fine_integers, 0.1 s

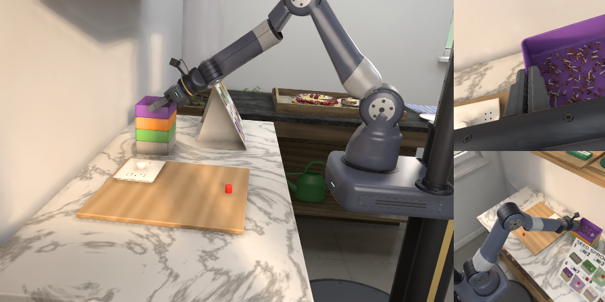R 727 -119 159, 82 0 -57, 0 -100 0, 3. Base. Camera 441 1132 466, 3 -95 -33, -100 -5 7
72679,-11900,15874,-27835,-50,-14551,254,0,0,0

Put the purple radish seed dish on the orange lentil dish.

72650,-11965,15790,-27807,-172,-14519,1754,4,12,-1
